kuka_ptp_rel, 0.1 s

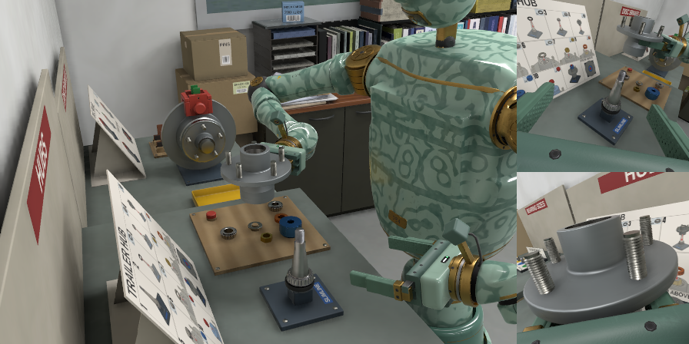R joints 70 57 -95 140 -20 -60 -66, 459 -88 221, 83 56 1, 56 -83 -1, 63. L joints 2 42 18 119 -90 80 -77, 419 253 203, 39 -90 -18, -92 -40 0, 110. Torso joints 333. Base. Camera 862 765 664, -39 -82 -42, -90 44 -4

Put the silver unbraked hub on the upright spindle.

R: PTP_REL {A1 -0.77, A2 -4.82, A3 0.86, A4 -0.35, A5 3.52, A6 -4.91, A7 -1.69}
R: GRIP(53.5)
L: PTP_REL {A1 -0.08, A2 -0.04, A3 -0.02, A4 -0.02, A5 -0.01, A6 -0.01, A7 -0.09}
